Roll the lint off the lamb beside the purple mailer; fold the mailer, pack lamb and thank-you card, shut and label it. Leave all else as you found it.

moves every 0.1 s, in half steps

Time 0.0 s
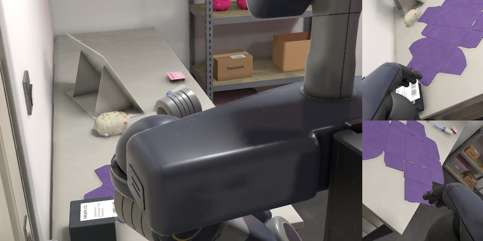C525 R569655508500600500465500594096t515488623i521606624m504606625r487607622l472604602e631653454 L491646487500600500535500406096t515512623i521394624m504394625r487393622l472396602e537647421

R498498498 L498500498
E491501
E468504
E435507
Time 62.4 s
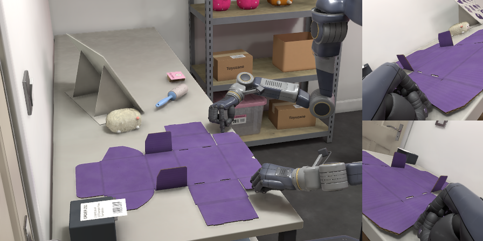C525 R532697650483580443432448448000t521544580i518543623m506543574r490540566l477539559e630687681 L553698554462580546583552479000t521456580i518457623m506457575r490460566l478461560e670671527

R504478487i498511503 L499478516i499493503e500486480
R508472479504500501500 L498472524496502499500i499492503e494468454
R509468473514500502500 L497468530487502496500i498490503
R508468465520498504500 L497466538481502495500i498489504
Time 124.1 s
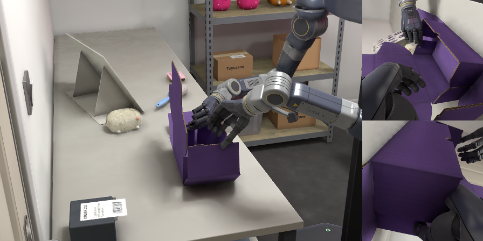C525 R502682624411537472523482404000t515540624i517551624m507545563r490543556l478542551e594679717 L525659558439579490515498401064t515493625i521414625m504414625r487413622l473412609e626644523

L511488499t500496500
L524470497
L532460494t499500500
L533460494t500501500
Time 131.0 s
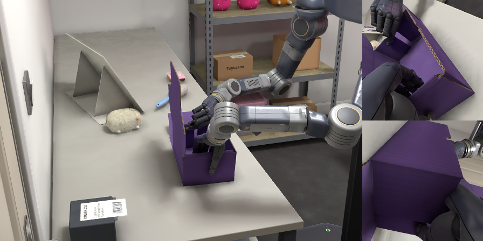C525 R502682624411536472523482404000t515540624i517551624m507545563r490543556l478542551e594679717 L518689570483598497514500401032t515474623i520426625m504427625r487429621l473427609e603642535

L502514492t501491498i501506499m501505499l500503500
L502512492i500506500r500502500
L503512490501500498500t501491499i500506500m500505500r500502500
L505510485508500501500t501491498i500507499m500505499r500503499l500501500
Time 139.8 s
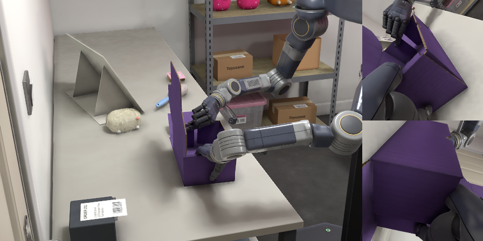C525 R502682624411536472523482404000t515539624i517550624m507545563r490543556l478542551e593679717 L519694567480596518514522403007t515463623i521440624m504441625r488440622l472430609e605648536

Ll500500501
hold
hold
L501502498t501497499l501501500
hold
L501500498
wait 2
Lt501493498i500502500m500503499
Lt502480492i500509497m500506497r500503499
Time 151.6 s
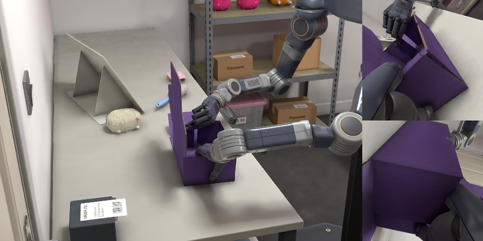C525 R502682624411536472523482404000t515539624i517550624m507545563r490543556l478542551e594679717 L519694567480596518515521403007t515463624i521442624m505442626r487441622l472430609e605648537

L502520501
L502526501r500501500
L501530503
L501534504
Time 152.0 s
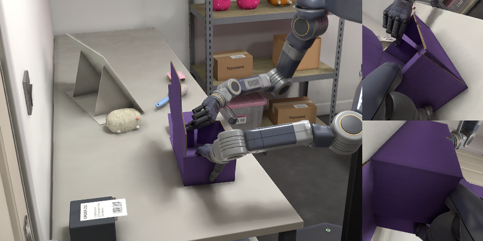C525 R502682624411536472523482404000t515539624i517550624m507545563r490543556l478542551e593679717 L519694567479596519515522404006t515464624i521442624m505442625r487441622l472430609e605648537

L501536504
L501536504
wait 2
L502534501t502484494i500505498m500504498r501503499
L503534499t504470486i499512495m500508496r501504498l501502500
L503534497t506460477i499518491m500511494r501506498
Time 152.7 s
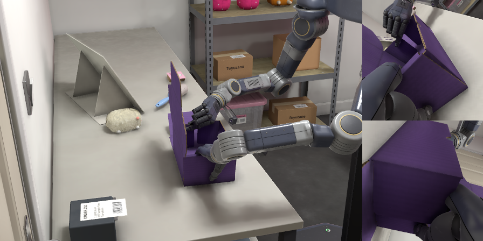C525 R502682624411536472523482404000t515539624i517550624m507545563r490543556l478542551e593679717 L519694567479596519515522404005t515463623i521444624m504443625r488441621l472430609e605648537

L503532497i499517492
L501530496
L501528496
L501526496
L501524496
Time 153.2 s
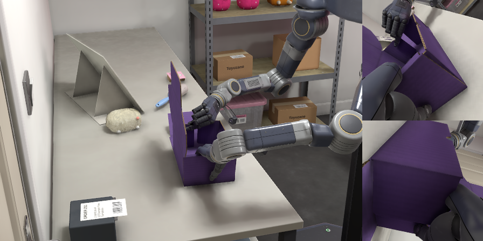C525 R502682624411536472523482404000t515539624i517550624m507545563r490543556l478542551e593679717 L519694567480596518514521403003t514462623i518444623m504443625r488442622l472431609e604648537

L501522496
L501520496
L501518496
L501516496
L501514496
hold
L501512496
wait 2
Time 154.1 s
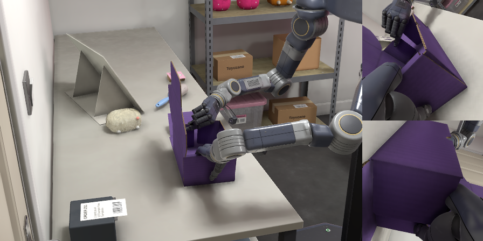C525 R502682624411536472523482404000t515539624i517550624m507545563r490543556l478542551e593679717 L519694567480596518514521403003t514462623i518444624m504443625r488441622l472431609e605648537

L501518498496498499500t505468483i502514494m501509495r500505498
L501522503490498499500t504475489i502510497m501507497r500504499
L501524504486498498500t503481493i502507498m500505498r500503499
L500528506484498497500t502485495i501505498m500505498
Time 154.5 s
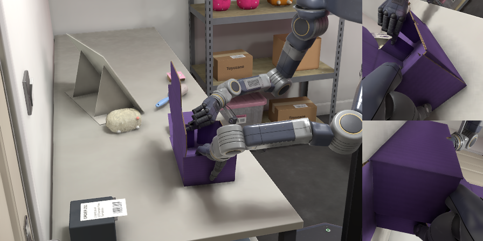C525 R502682624411536472523482404000t515539624i517550624m507545563r490543556l478542551e593679717 L519694567481597512514515402004t515460623i520441625m504441626r487440622l473432609e605647536

L501534509482498496500t502489496i501505498m500505498
L501540511482498496500t501491497i500505499m500505498r501504499
L500544513t501492497i500504499r501504499
L500550513t501493498m500505498
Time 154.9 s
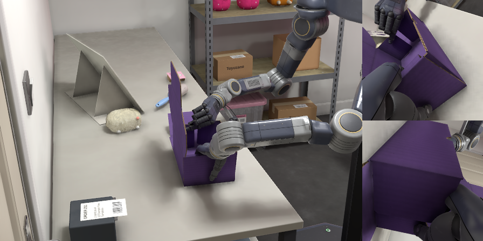C525 R502682624411536472523482404000t515539624i517550624m507545563r490543556l478542551e593678717 L519695567481598508515511402005t514463624i521443624m504443625r488442622l473432609e604646536

L501552509t501492497i500502499
L501546504t502490497m500501500
Lt502491497
hold
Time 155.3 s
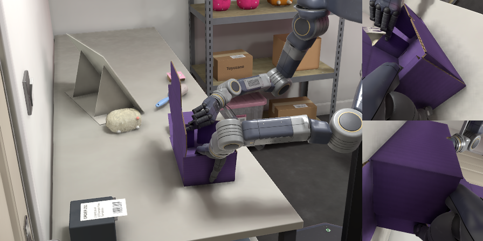C525 R502682624411536472523482404000t515539624i517550624m507545563r490543556l478542551e593678717 L519696568482598505516508402006t514464624i521443624m504443625r488443622l473432609e604646537

hold
L503532503
L504522501t501492498
R502512494 L502514501i500499500l500499500e503498497
R500512494502498507500 L502508501
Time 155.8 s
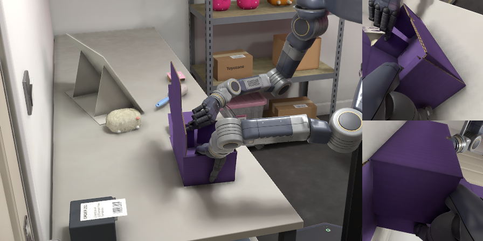C525 R502682624411536472523482404000t515539624i517550624m507545563r490543556l478542551e593679717 L519695567482598504515507401006t514464624i521442624m504443625r488442622l473432609e604646536

R498510493501498509500
R495510496499498508500 Li500501500
R497510495499498508500
R497510495
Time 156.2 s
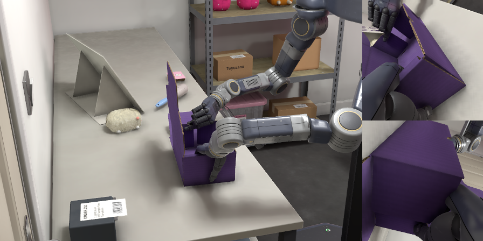C525 R502682624410534471524482405000t515539624i517550624m507545563r490543556l478542551e592677719 L519695567482598504516507401006t514464624i521442624m504443625r488442622l473431609e604645536

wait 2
Lr500502499
hold
L502508501t502490497i500502499
L503506499t503481493i500507498m501505498r500503499l500501500
Lt504472487i499512495m501508496r500504498
Rt511532484 Lt504472487
Lm500509496r501505498
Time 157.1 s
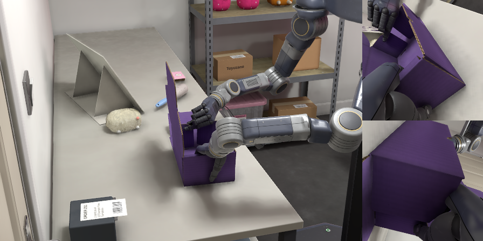C525 R501682623410533471524482405000t515540624i517551624m507545563r490543556l478542551e592677719 L519695567482598504516506401004t514462623i520443624m504443625r487442621l472432609e604645536

L502512501l500501500
L502518501
L502526501
L502532501
L502532501t505472487m501507497r500503499l500501500
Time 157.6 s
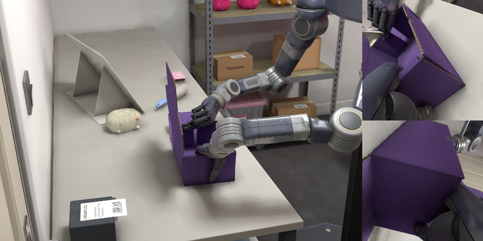C525 R501682623410533471524482405000t515539624i517551624m507545563r490543556l478542551e591677719 L519695567482598504516507401004t514462623i520444624m503443625r488443621l472433609e604645536

L502532501500502500500
hold
hold
L502534501t504478490i501508497m500506497
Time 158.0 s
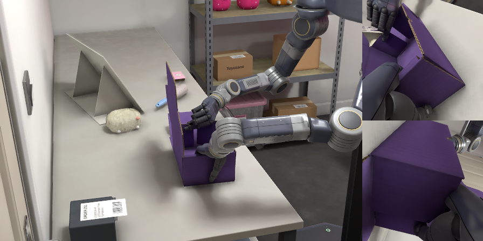C525 R501682623410533471524482405000t515539624i517551624m507545563r490543556l478542551e591677719 L519696567482598503515506401004t514462623i520444624m504443625r487442621l472434609e604645536

L501536503t503482493i501505498m500504498r500502499
L501540504t503485495i500504499
L503542505t502487496i500502499m500503499
L502542507t502488497i500502500r500501500
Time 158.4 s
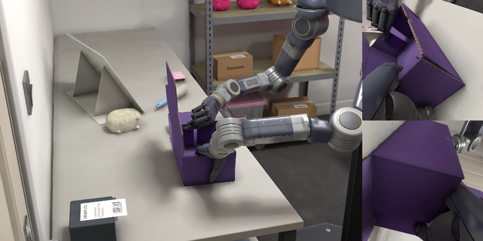C525 R502682623410533471524482405000t515539624i517550624m507545563r490543556l478542551e591677719 L519696568482598503516506401005t514463623i521444624m504443625r487443621l472434609e604646536

L502544507t502489497i500501500m500502499
Lt502490497
Lt502490497
hold
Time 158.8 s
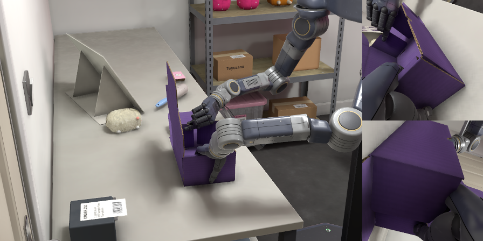C525 R502682623410533471524482405000t515539624i517551624m507545563r490543556l478542551e591677719 L519696568482598504516507401006t514464624i521444624m504444624r487443621l472434609e604646536

Lt502491498i500499500m501501500
hold
hold
hold
L501530503498502499500
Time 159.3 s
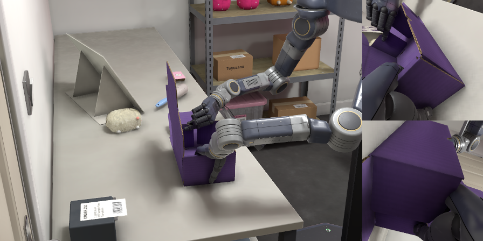C525 R502682624410533471524482405000t515539624i517551624m507545563r490543556l478542551e591677719 L519696568482598504516507401007t514465624i521443624m504444625r487443621l472434609e604646537

L503520499494502500500t502491498
L502516501490500499500t502492498
L502512501485500499500
L501512503484502499500t502494498
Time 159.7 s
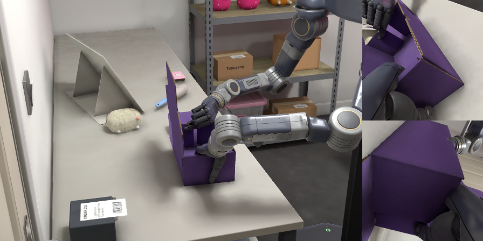C525 R501682623410533471524482405000t515540624i517551624m507545563r490543556l478542551e591677719 L519696567483599497515500401006t514463624i521442624m504442625r487442622l472434609e603645536

L502512501484500499500
Rt510531484i507472483
hold
L503510499
Lt501495499
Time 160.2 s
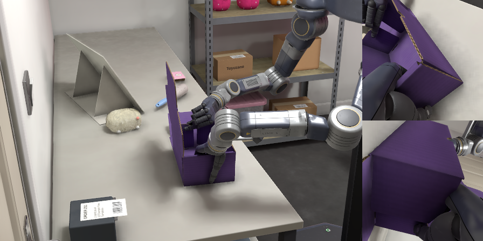C525 R501682623410533471524482405000t515540624i517551624m507545563r490543556l478542551e591677719 L519696567483598491515493401006t514463624i521442624m504442625r487442622l472434609e603644536

Rt508524489i505478488
R501512492t503509497i502492497
R502512488t500499500i500501500
R502512480t500498500i499502500
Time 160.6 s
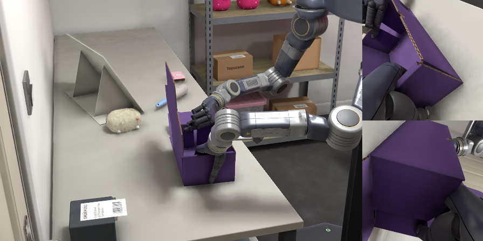C525 R501682623410533471524482405000t514539624i517553625m507545563r490543556l478542551e591677718 L519696567483598491515493401006t514463624i521442624m504442625r487442622l472434609e603644536

R504512474t500496500i499502499
R505508472t501496500i500503499
R507504473t501491500i499510500m500499505r500498503l500498504
R504494480500500506500t501491500m500499504l500499503
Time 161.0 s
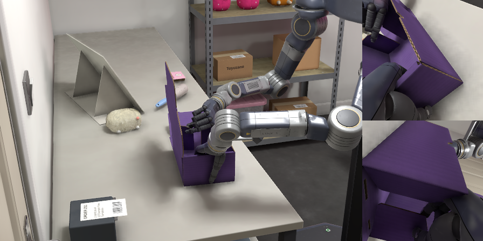C525 R502681618410533471525483405005t515531624i516559624m507544565r490542557l478541552e591679714 L519697567483598491515493401006t514463624i521442624m504443625r487442622l472434609e603644535

R506478489501500503500t501492500m500499508r500498507l501498506
R514458496503504490500i499503501m500500505r500500504l500499503
R522448505503510478500t500501501r500499503l500500502
R522448518501510471500t500503500m500500502r500500502l500500502
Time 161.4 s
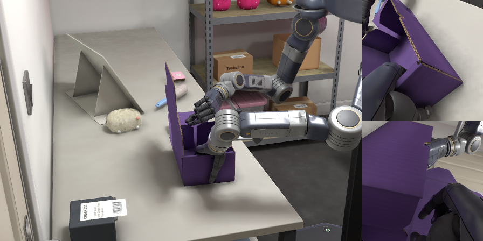C525 R505674617412540474520482404013t515526624i515564625m507544571r490541562l478539556e593682708 L519697567483598491515493401006t514463624i521442624m504442625r487442622l472434609e603644535

R518454527499508470500m499500502
R517464539495506471500t500502500r500500502 L503510499499500497500
R514472549491502470500m500500502r500500502l501500502
R511476556487500470500m500500502
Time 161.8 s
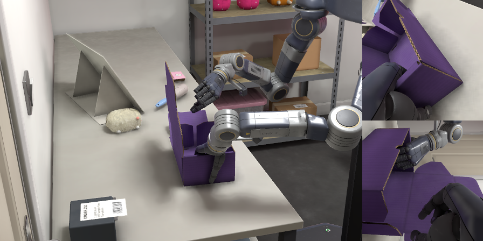C525 R509665627424560475511474404010t515529624i515564626m506543573r490541565l479539559e590680709 L519697567484598490515493401006t514463624i521442624m504442625r487442622l472434609e603644536

R510478558487500470500r500500502
R513480557487500470500
R511480556487500470500
R510480558487500470500
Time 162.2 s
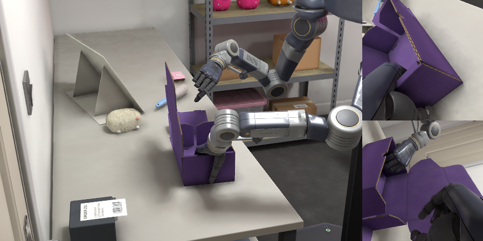C525 R512662638437571468505463407010t515529624i515564626m506543574r490541566l479539559e590679714 L519697567484598490515493401006t514463624i521442624m504442625r487442622l472434609e603644536

R509480556488500473500
R506488533493500483500
hold
hold
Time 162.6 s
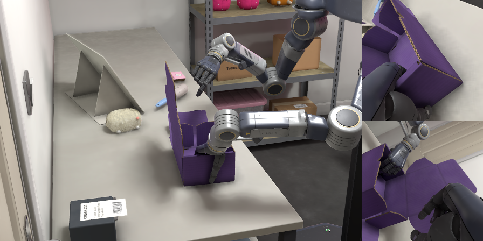C525 R513659646447577464499457410010t515529624i515564626m506543574r490541566l479539559e590677717 L519697567484598490515493401006t514463624i521442624m504442625r487442622l472434609e603644536

hold
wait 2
R503502499
hold
hold
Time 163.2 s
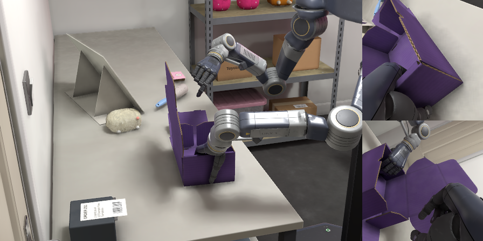C525 R513660646447577464499458409010t515529624i515564626m506543574r490541566l479539559e590678717 L519697567484598490515493401006t514463624i521442624m504442625r487442622l472434609e603644536

hold
Rt499499500i500502500m500500501
Rt499491502i500512502m499501512r500498505l500499501
Rt499476502i502526502m498510532r499499523l501497513
Rt500465500i502531500m498538547r496527550l499509538
Rt501468497i502526497m498560538r497561550l493541547
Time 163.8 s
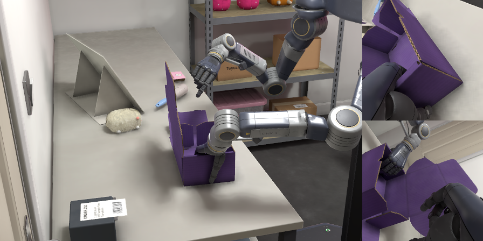C525 R513660646447577464499458409035t514515627i516582628m505546596r490538580l480537567e590678717 L519697567484598490515493401006t514463624i521442624m504442625r487442622l472434609e603644536

Ri505518496m499553519r498561531l491562531 Lt500495499i500502500
Rm500526503r500543506l494553508
Ri503505499m501510499r501518498l498528495
Rl501510496
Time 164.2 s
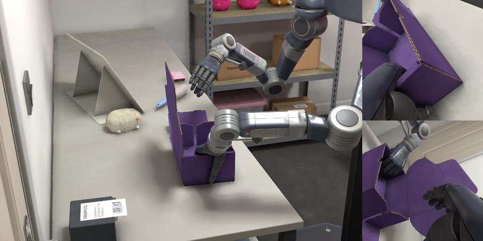C525 R513660646447577464499458409096t515489623i521606624m504602625r487603622l472598606e590678717 L519697567484598490515493401006t514463624i521442625m504442625r487443622l472434609e603644536

R501504511496498499500t500508501i500487501m500492500r500491500l501486504
R501510530490496497500t500511501i500488501m500487500r500489500l501493503
R501514542487492496500t500514500i500488500r500489500l500490504
R501516547487490496500t500512500i500489500m500488500r500490499l500492500
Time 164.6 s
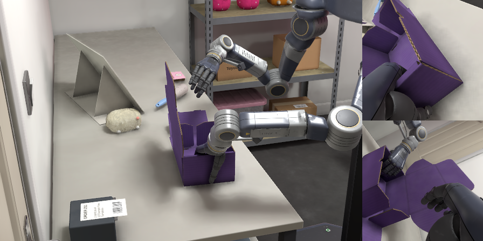C525 R513661650449576459501453412082t515497624i521594625m504595625r488596622l473588609e594679716 L519697567484598490515493401006t514463624i521442625m504442625r487443622l472434609e603644536

R500516546487490494500t499512500i500487500m500488500r500489500l499490500
R500516546487492494500t499513500i500487500m500488500r500489500l500492499
R500516546489492496500t500512500i500488500m500488500r500488500l500492499
R500516546489490496500t500511500i500488500m500488500r500488500l500496500
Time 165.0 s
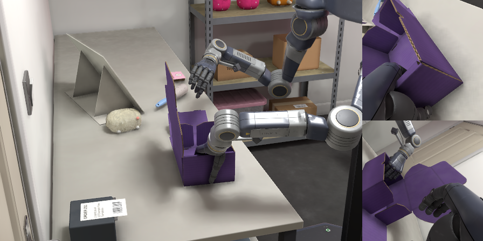C525 R513665661456573447506443418050t515514624i521578625m504579625r488582622l473578609e596680716 L519697567484598490515493401006t514463624i521442625m504442625r487443622l472434609e603644536

R500516546487490494500t500510500i500490500m500489500r500488500l500495500
R500516546487490494500t500508500i500495500m500495500r500495500l500496500e499492516
R500516544489492496500t500503500i500497500m500497500r500495500e496492518
R501518542489492496500t500503500
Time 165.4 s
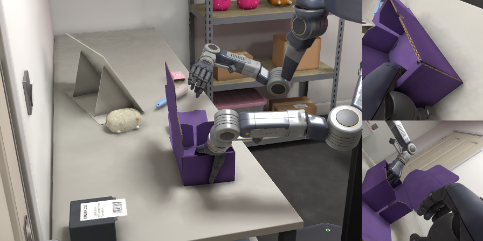C525 R513669671463568437509435424031t515524624i521569625m504570625r488572622l473572609e596679719 L519697568484598490515493401006t514463624i521442625m504443625r487443622l472434609e603644536

R500524534491492495500t501506498i500495499m500497499
R497530522495496496500t500502500i500499500m500499500
R497538510496498499500t501508498i500496499m500498499
R497542501t500498501i500502501m500501501
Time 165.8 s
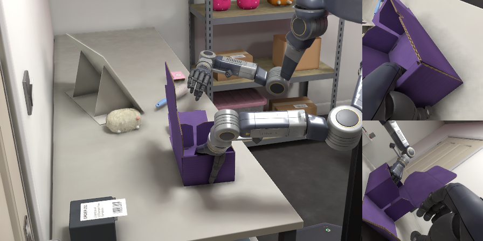C525 R513675677467565432510431429024t515528624i521566625m504568625r488569622l473571609e596678720 L519697567484598490515493401006t514463624i521442625m504443625r487443622l472434609e603644536

R497542495
R497536491
R496528488
R495522484
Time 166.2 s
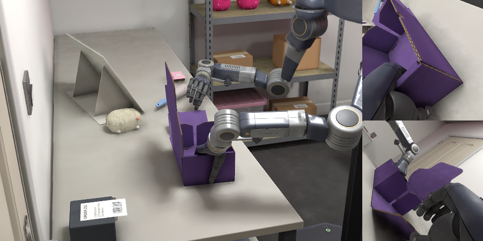C525 R512683675467565432511431429027t515526624i521568626m504569626r488569622l473571609e596679718 L519697567484598490515493401006t514463624i521442625m504443625r487443622l472434609e603644536

R495516482 Li500502499m500501500
R494514481
R494512481
R496512480
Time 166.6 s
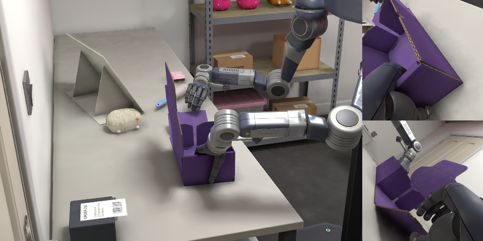C525 R510687671467565432511431429027t515526624i521568626m504569626r488569622l473571609e595680716 L519697567484598490515493401006t514463624i521442624m504442625r487443622l472434609e603644536

R496512480
R495514482
R496510486
R498504493
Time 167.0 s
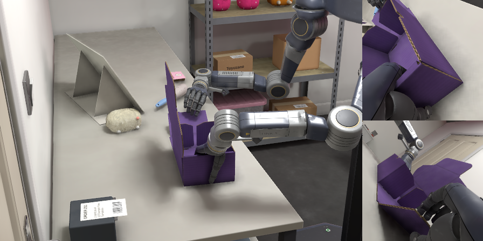C525 R509690668467565432511431429027t515526624i521568626m504569626r488569622l473571609e594680715 L519697567484598490515493401006t514463624i521442624m504442625r487443622l472434609e603644536

hold
hold
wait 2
R503498499
R503496499
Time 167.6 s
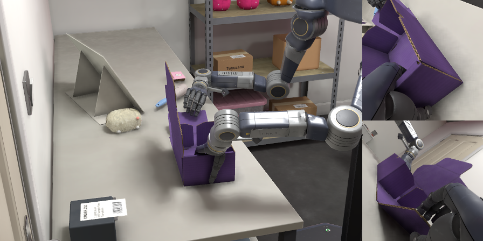C525 R509690667467565432511431429027t515526624i521568626m504569626r488569622l473571609e594680715 L519697567484598490515493401006t514463624i521442624m504442625r487443622l472434609e603644536

hold
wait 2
Rt500505500i500494500m500494500r500495500l500495500
hold
Ri500493500m500494500r500495500l500495500
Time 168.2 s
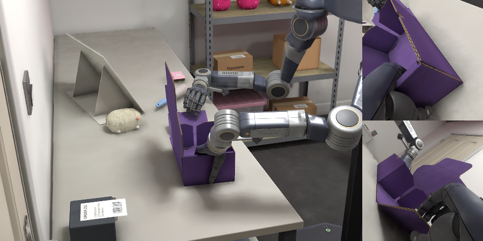C525 R509690667467565432511431429020t515529624i521564626m504564626r488566622l472568609e594680715 L519697567484598490515493401006t514463624i521442624m504442625r487443622l472434609e603644536

Rt500504500i500493500m500494500r500495500l500495500
Rt500504500i500494500m500494500r500495500l500495500
Rt500504500i500493499m500494499r500495500l500495500
Rt500504500i500493499m500494499r500495500l500495500
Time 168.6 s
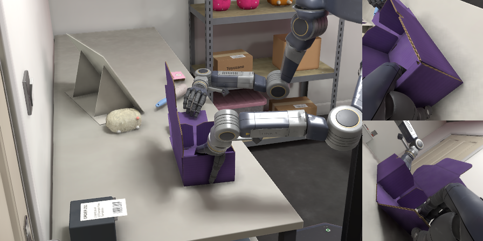C525 R509690667467565432511431429008t515534624i521556626m504557626r488560622l472562609e594680715 L519697567484598490515493401006t514463624i521442624m504442625r487443622l472434609e603644536

Rt500504500i500494500m500494500r500495500l500495500
Rt499504500r500495500l500495500
Rt499501500i500499500m500499500r500494500l500494500
Rt500506498i500496498m500500499r500492500l500492500
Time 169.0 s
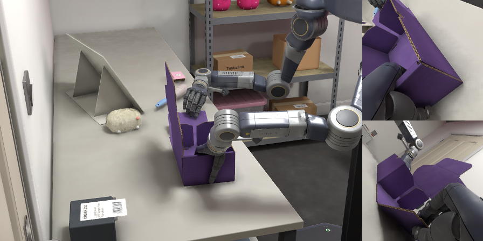C525 R509690668467565432511431429001t515536625i521552626m504552626r488555622l472556609e594680715 L519697567484598490515493401006t514463624i521442624m504442625r487443622l472434609e603644536

Rt501511496i500494497m500499498
Rt502516494i499494497m500498498
Ri499495497
Rt501517494i499493497m500497499
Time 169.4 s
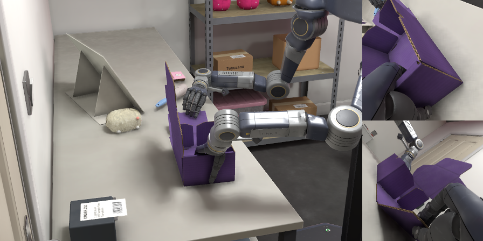C525 R509690667467565432510431429000t515536624i520550625m504550623r488548622l472549609e594680715 L519697567484598490515493401006t514463624i521442624m504442625r487443622l472434609e603644536

Rt501516495m500498500r500497499
hold
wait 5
R501496498e497496510
R501486496
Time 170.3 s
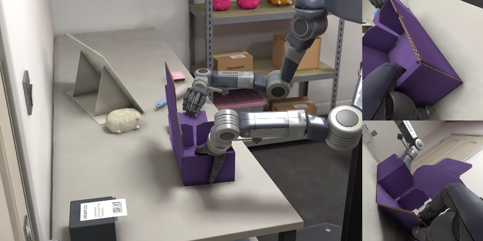C525 R509689667467565432511431429000t515536625i521550625m504550624r487547622l472549609e594680716 L519697567484598490515493401006t514463624i521442624m504442625r487443622l472434609e603644536

R502474492
R502464486
R504454480502500501500
R505448472504500499500i500495498r501497498
